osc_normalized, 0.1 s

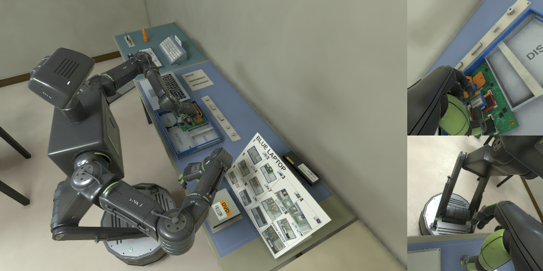R 352 -222 896, 0 0 -100, -91 41 0, 56, tips 15 11 124, 24 82 126, 6 83 125, -10 40 66, -22 39 60. L 444 185 859, -2 19 -98, -98 -18 -1, 11, tips 17 -28 106, 18 -65 108, 6 -44 66, -10 -41 60, -21 -41 54. Base. Camera 275 -644 1737, 18 61 -77, 95 -31 -2

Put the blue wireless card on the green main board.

[0.000, 0.000, 0.000, 0.000, 0.000, 0.000, -0.18, 0.000, 0.000, 0.000, 0.000, 0.000, 0.000, 0.000, 0.000, 0.000, 0.000, 0.000, 0.000, 0.000, 0.000, 0.000, -0.064, 0.027, -0.025, -0.040, -0.005, 0.004, 0.82, 0.000, 0.000, 0.000, 0.000, 0.000, 0.000, 0.000, 0.000, 0.000, 0.000, 0.000, 0.000, 0.000, 0.000, 0.000, 0.000, 0.000, 0.000]
